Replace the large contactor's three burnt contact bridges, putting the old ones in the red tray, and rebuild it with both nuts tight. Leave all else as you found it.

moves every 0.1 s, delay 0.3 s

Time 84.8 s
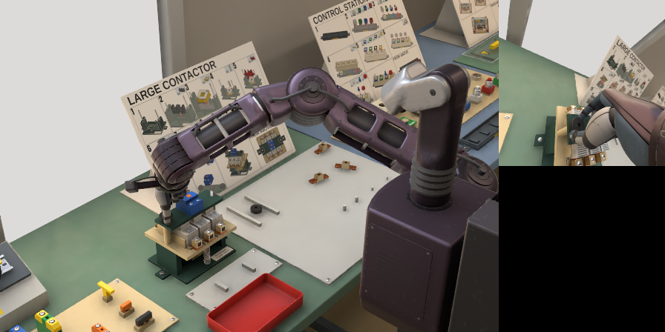C531 R461707554500600500477500597010t512523604i513555605m505537559r492534553l483532548e529644555

R501499499500461500500t501509498i501491498m500500499r500500499l500500499
R500500499500504500500t500501500i500499500m500500501r500500501l500500501
R500500498500542500500t499505499i500495499m500500506r499500505l500500504
R500501497500558500500t499512497i501489497m500500504r499501502l500501502e471492448
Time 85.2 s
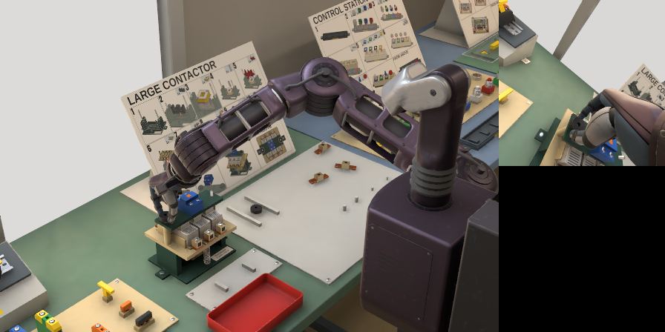C531 R461706554500600501421500562010t513524604i513555605m505537556r492534551l483533546e538648573

R501501498500541500500t502518494i502482494m500501499r500501499l500501499e481486455
R501500499501499500500m500500497e501495497
R501500500500464500500t504517495r500500498e517509537
R501499500499448500500t503516495m500500497r500500498l500500498
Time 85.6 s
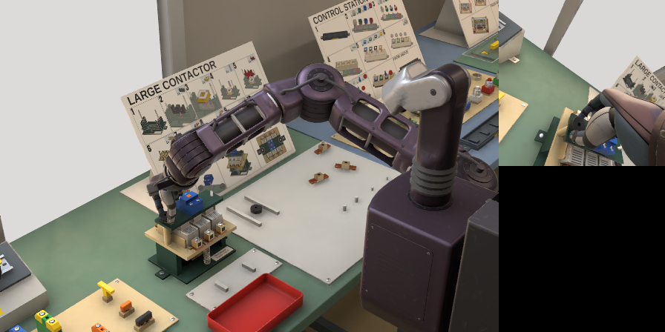C531 R461707554500600500462500592010t511524604i513555606m505536560r491534553l482533548e530645558

R501500500500445500500r500500498
R500500498500445500500
R500500498500445500500t499517495m500500498r500500498l500501498
R500500499499445500500
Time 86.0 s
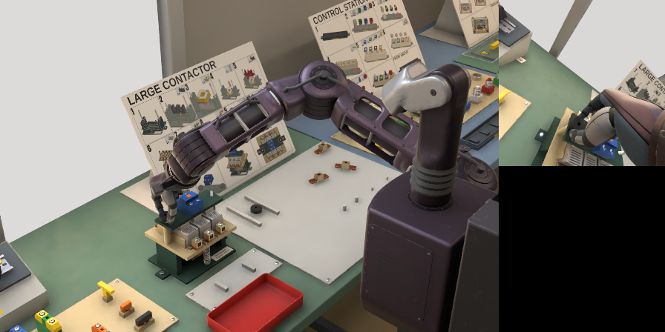C531 R461707554501600500432501573009t514524604i512555605m505537557r492534551l482533546e535647569

R501500499499446501500
R500500499499447501500m500501499r500501499l500501499
R500500499500447501500
R500500499500447500500
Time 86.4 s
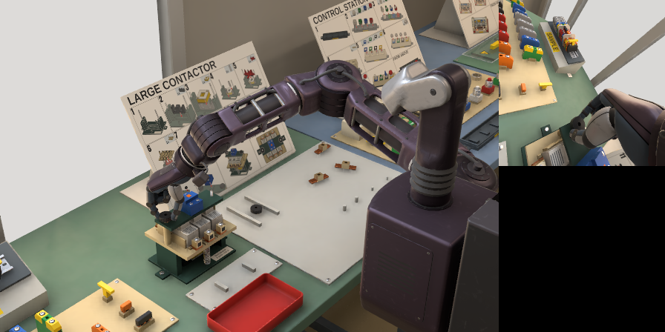C531 R461707554501600500400501497010t513524604i512555606m506537554r492534548l482534543e545657584

R500500498500451500500e479518481
R500500498500464501500r499501499
R500500498501477501500
R501500498501484500500
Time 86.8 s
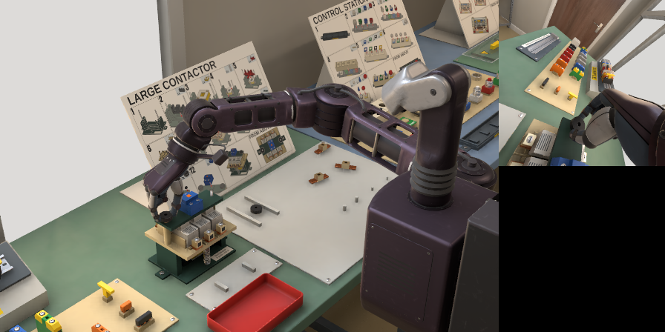C531 R461707554501600500421501439010t513524604i512555606m506538553r492535548l482535543e542668583

R501500498501485500500e488495486
R500500499500485500500
R501501498500484499500e485486478
R500500498500486500500e486480477
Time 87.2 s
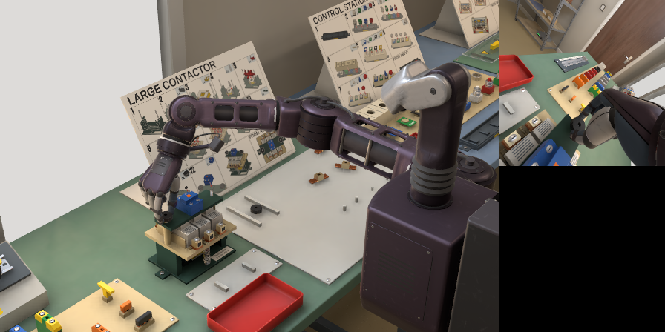C531 R461707554500600500453500412010t512524604i512555605m506538553r491536547l482535543e534669575

R499497499
R500497500501498501500
hold
R500499499
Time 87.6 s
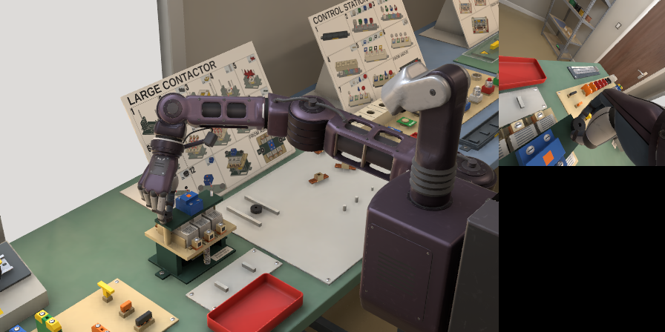C531 R461707554500600500471500404010t511524605i512555605m506538553r491536547l481535543e530664568

hold
hold
hold
R501492499e500489496
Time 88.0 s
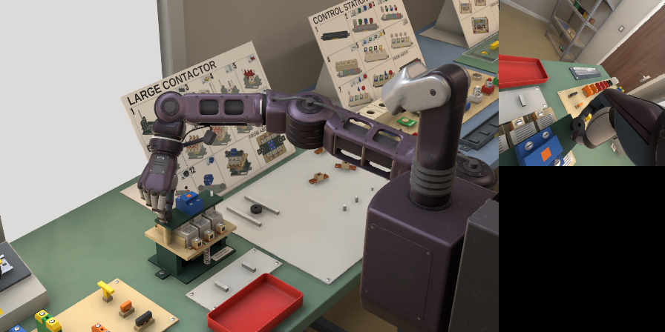C531 R461706554500600500472500404010t512524605i512555605m506538553r491536547l481535543e530663568

R502484500500502500500e501479496
R509477506500508500500e515473513
R519475513500515500500e532473533
R531480524500525500500e552476550
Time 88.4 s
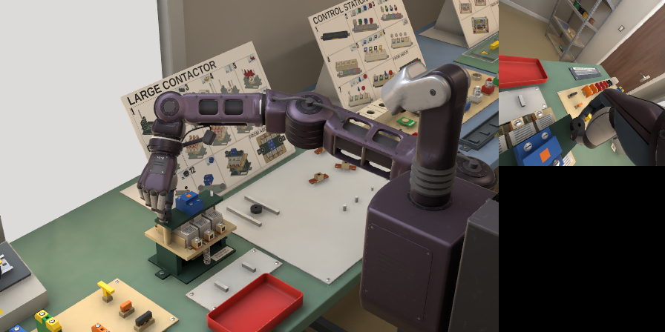C531 R461704554500600500471500404010t512524605i512555605m506538553r491536547l481535543e530659567

R539488530500532500500e564482553
R546496534500539500500
R551502537500543500500
R555509539500546500500
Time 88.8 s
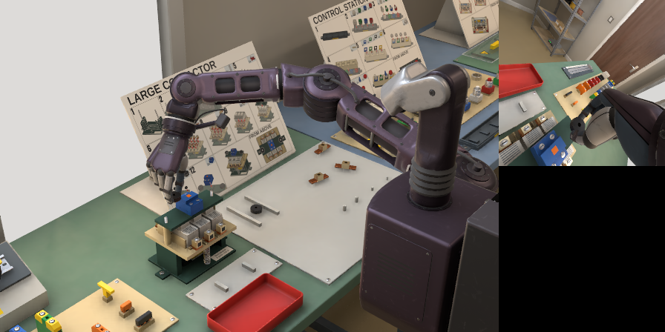C531 R469696561500600501448501415010t512524605i512555605m506538553r491536547l481535543e548650584

R556515539500547500500e571480514
R554523537500545499500e561493510
R549533535499542499500e551507511
R542543530499537500500e541526515
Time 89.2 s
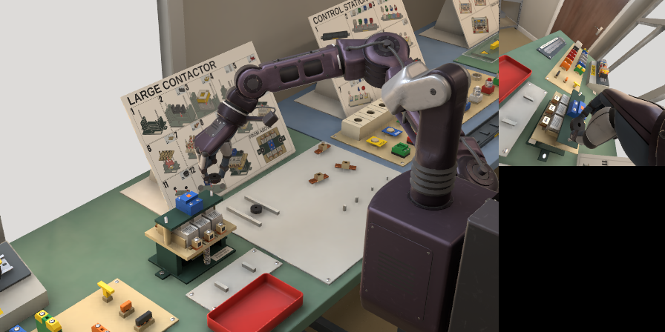C531 R490698577500600501409500459010t512524605i512555605m506538553r491536547l481535543e578640594

R533553524500530500500e530545519
R523557518501521500500e517554517
R513556511501513500500e506546512
R506546505501507500500e499533507
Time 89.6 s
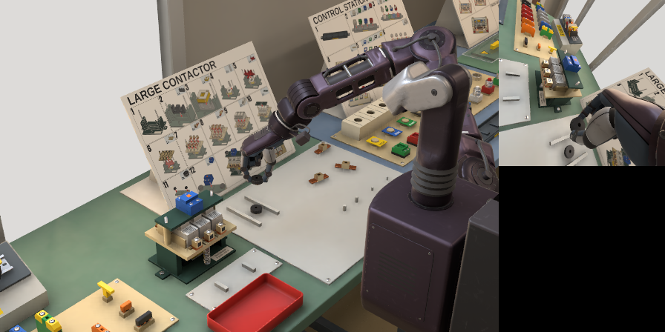C531 R509712590500600499401500513010t512524605i512555605m506538553r491536547l481535543e596649599

R502533501
R500518500
hold
Rt501509498i501491498
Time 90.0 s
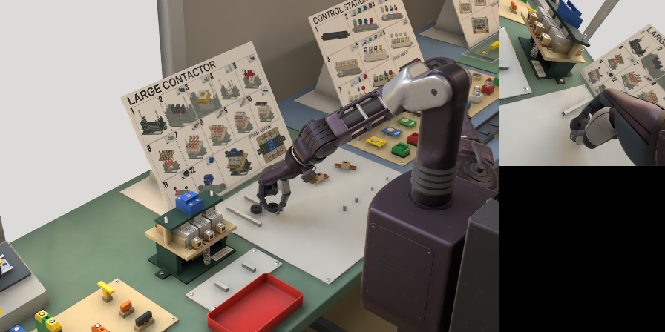C531 R514733594500600500404500529010t512524605i512555605m506538553r491536547l481535543e597664603

Rt500501500i500499500
R500498499t500498500i500502500
Rt500496500i500504500
Rt500490499i500510499m500500502r500500501l500500501
Rt501490500m500499505r501497503l501497503
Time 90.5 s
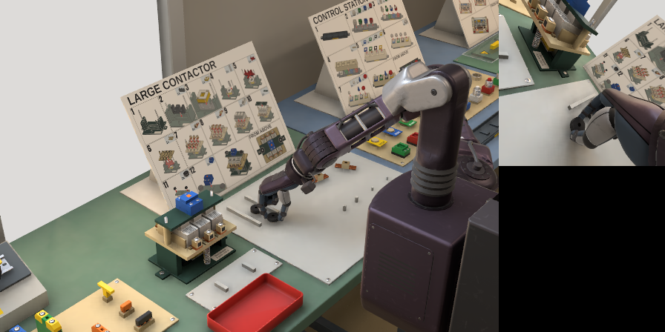C531 R514736595500600500404500529012t511523605i512556606m506538553r491536547l481535543e597665603

Rt501494500i500506500m500498506r500498505l500499503
Rm500499506r500499503l501499505
Rm500500504r500500502l500500504
R499500499i500499500m500500503r500501503
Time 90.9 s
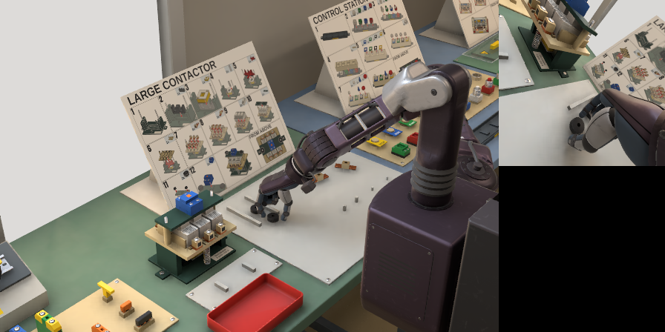C531 R514736595500600500404500529024t512515604i512564605m506537555r491535548l482534544e597665603

Rl500499502
Rr500501503l500500501
Rr500500502
hold
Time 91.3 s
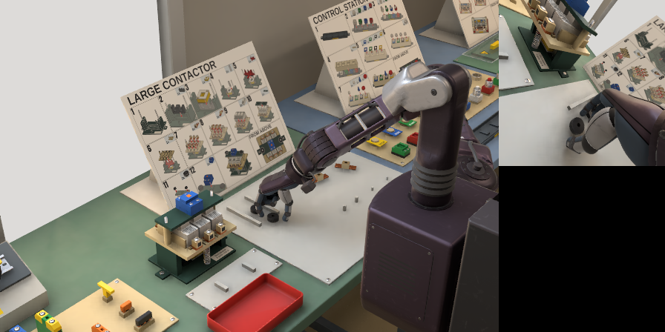C531 R514736595500600500404500529026t512513605i512566605m506536562r492534553l482533549e596665603

Rr500499501
R500498498
R500492498e504500500
R499483499t500495500i500506500e507500500
R499473499t500491500i500509500e508494499
R497464496500501500500e504484497
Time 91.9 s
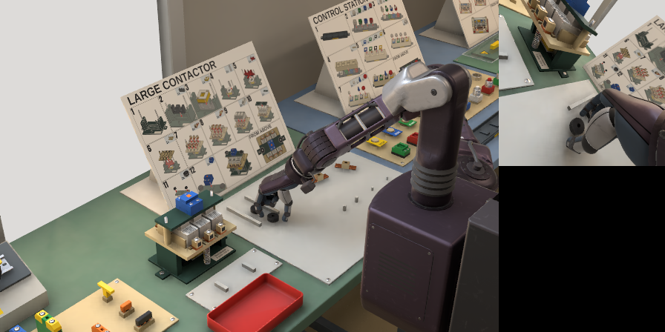C531 R514736595500600500404500529026t512513605i512565605m506536562r492534556l482533550e596665603

R489453491500503500500e494474495
R478445484500506499500
R464449474500510499500
R454460467500514500500
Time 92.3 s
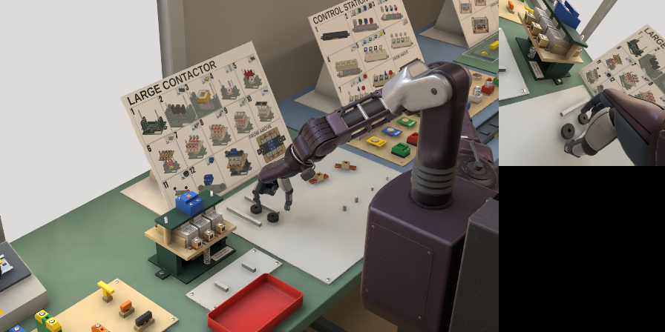C531 R513724594500600500405500531038t512505605i512574605m506536562r492534556l482533550e598659602

R445472461500516500500e432472478
R443482460500517500500e429477471
R443487460501517500500e430484465
R448490463501515501500e439491464
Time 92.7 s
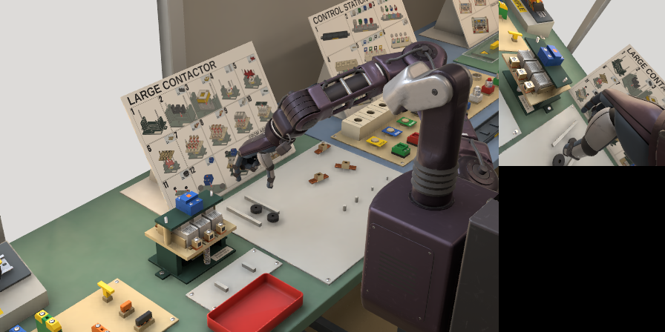C531 R498705584500600500411500545039t512504605i512574605m506536562r492534556l482533550e578647597

R461493471500511501500
R474495480500508501500
R488497490
hold
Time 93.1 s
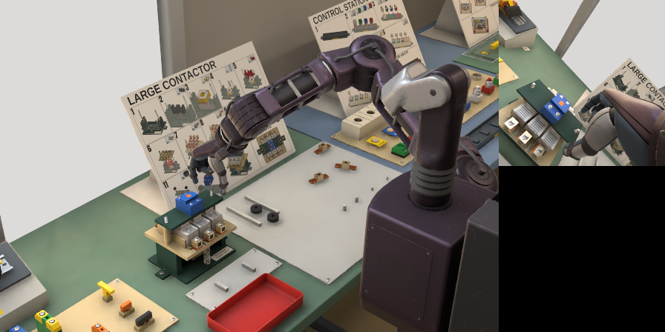C531 R476700569501600500422500563039t512504605i512574605m506536562r492534556l482533550e553642583

R500499499
hold
hold
R500507499
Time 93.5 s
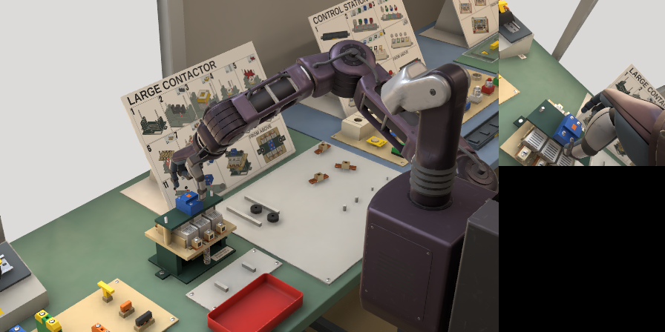C531 R471699566500600500426500567039t512504605i512574605m506536562r492534556l482533550e549643580

R500514499500501500500t500505500i500495500
R500517499t500511500i500489500
R500515499t500511500
R500510499t501505500i501496500r500500499l501500500
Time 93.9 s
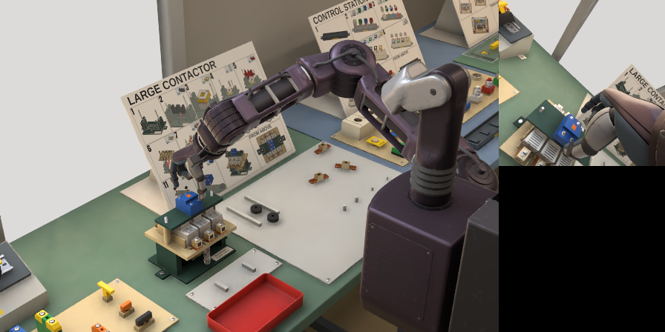C531 R471701566500600500426500567039t512504605i512574605m506536562r492534556l482533550e548644581

Rt501511498i501489498m500500498r500500498l501500499
Rt501519496i502482496m500500497r500500497l501500498
Rt501520496i502481496
Rt502522495i503479495m500500497r500500498l500500498
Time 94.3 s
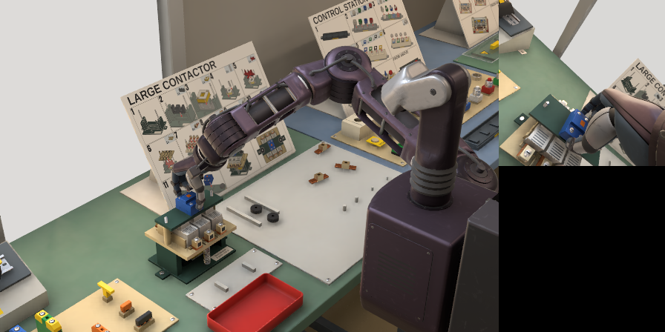C531 R471706566500600500426500568027t512512605i513566606m506536562r492534555l482533550e547646581

Rm500500497r500500498l500500498
Rr500500498
Rm500500497r500500498l500500498
hold
Rm500500498r500500498l500501498
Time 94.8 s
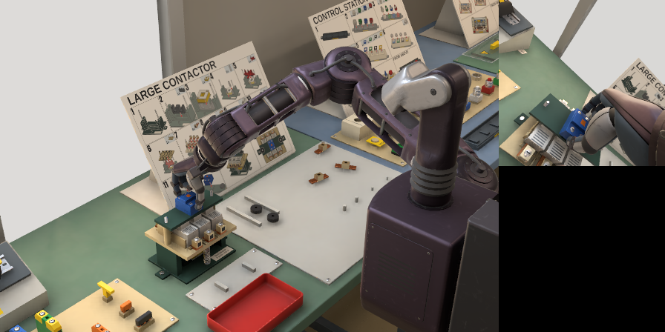C531 R471706566500600500426500568024t513514604i513564605m506536557r492533551l482533546e547646581

hold
R500497498m500501498r500501498
R500491498
R500485499
R500481499m500501499r500501499l500501499
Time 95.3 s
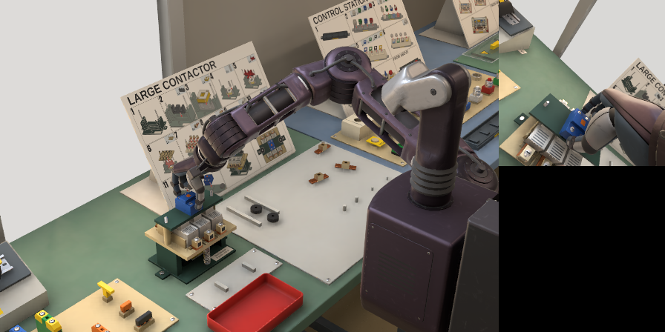C531 R471706566500600500426500568024t513514604i513565605m506536554r492533549l482534544e547646581

R502480495e505487496
R507482491t501520496i501480496
R516491484e508482495
R526504477t502519496r499501499e509481494
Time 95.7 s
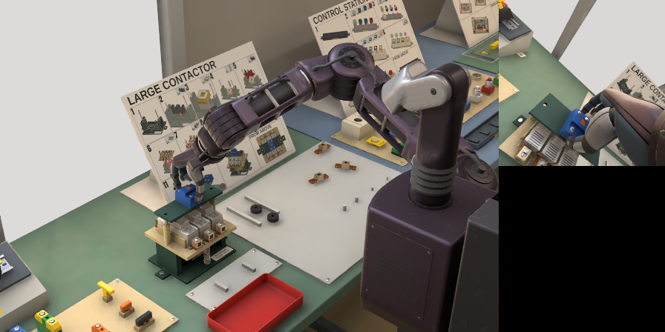C531 R472700566500600500426500568025t513514604i514565605m506538552r492535548l482535543e549643580

R534519469t501518497i502482496e506487496
R538530465t501515497i502485497e500496497
R536539467t500513498i502487498
R531548472t500512498i502488498
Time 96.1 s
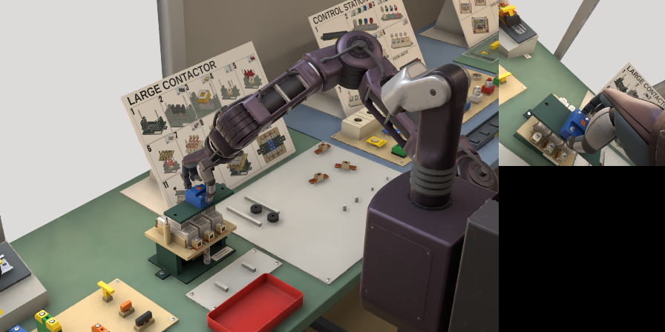C531 R481701557500600500426500568025t513514604i512565605m506538552r491536547l482535543e552637578

R522551480t500513498i502487498
R512547487t501516497i502484497
R506539493t501518496i502482496e483524498
R502527497t501519496i502481496e489517498
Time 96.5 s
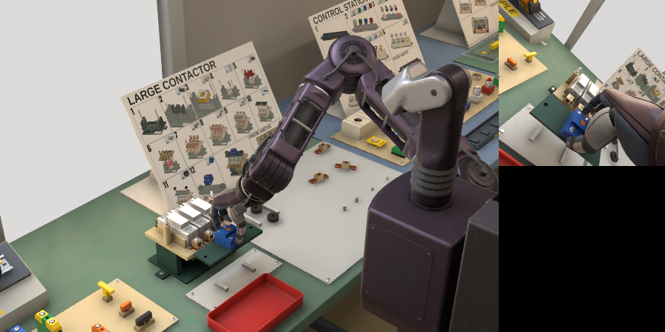C531 R493719546500600500426500568026t513513604i512565605m506538552r491536547l482535543e546642578

R501516499e494510499
Rt501519496
Rt500510499i501490499
Rt499500500i501500500
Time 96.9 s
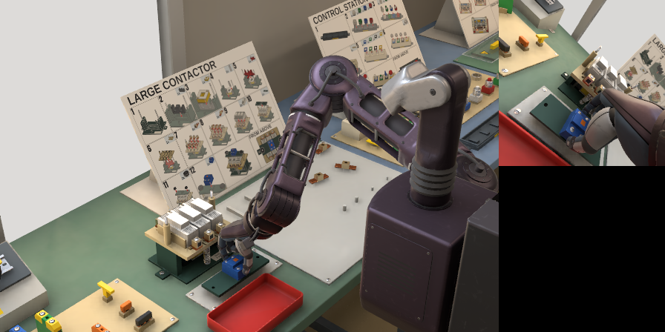C531 R494731545500600500426500568025t513513604i512564605m506538552r491536547l482535543e541650577

R500499499t500498500i500502500
Rt500496500i500504500
Rt500491500i500509500m500499502r500500501l500500501
Ri500509500m500499505r501497503l500498504
Rt500495500i500505500r500498505l500499503
R500498499m500500505r500499503l501498504
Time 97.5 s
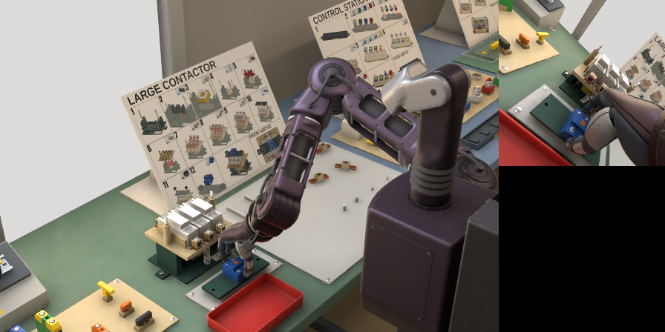C531 R494731545500600500426500568031t512510604i512568605m506538552r491536547l482535543e541650577

R500492499m500500505r500500502l500500502
R500485499t501501500i501500500m500500505r500500504l501499504
R500476500t500507500i501495500m500500503l501500502
R498468502t500501500i501501500r500500503l501499502e513471495
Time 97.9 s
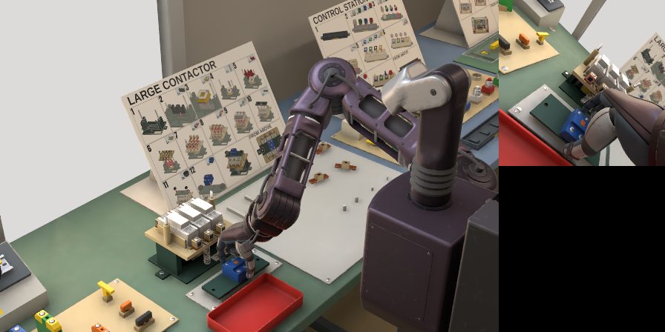C531 R494731545500600500426500568040t512504604i512575606m506537558r491534551l482533547e542649577

R494459509t500508500i500492500r500501500l501500500e520461493
R488453517t500497500i500502500r500500501l500500501e525465497
R479458531e524481507
R472469542e518497513
